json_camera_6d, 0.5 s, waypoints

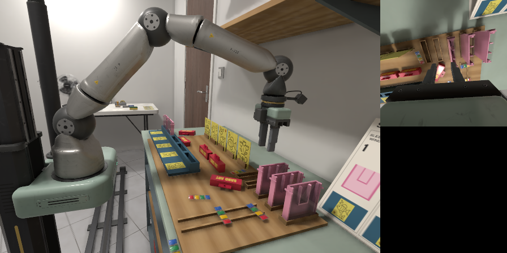R 236 57 594, -4 97 25, 21 26 -94, 36. Base. Camera 364, 3 -97 -26
{"arm": {"position": [0.236, 0.057, 0.594], "rotation": [0.976, -0.018, 0.216, 0.213, 0.257, -0.942], "gripper": 0.036}, "base": [0.000, 0.000, 0.000]}

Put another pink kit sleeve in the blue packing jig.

{"arm": {"position": [0.255, 0.093, 0.574], "rotation": [0.954, -0.049, 0.297, 0.300, 0.251, -0.921], "gripper": 0.036}, "base": [0.000, 0.000, 0.000]}
